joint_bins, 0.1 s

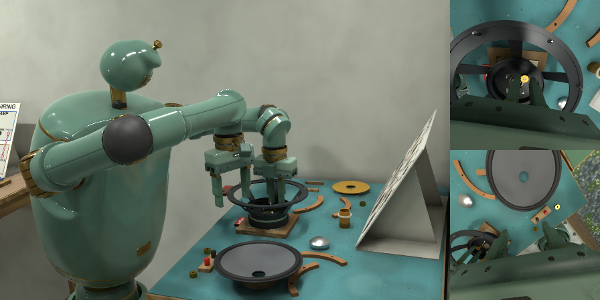R joints 126 15 -93 102 -104 106 -104, 453 -8 166, 0 0 -100, -39 -92 0, 68. L joints 94 55 -74 124 131 -123 -160, 451 232 72, 0 0 -100, 100 -1 0, 18. Torso joints 190. Base. Camera 1062 -1049 616, -49 83 -27, 87 49 -7

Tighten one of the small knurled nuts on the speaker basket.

128 128 128 128 128 128 128 158 134 129 121 128 126 134 168 43 128 128 128 128
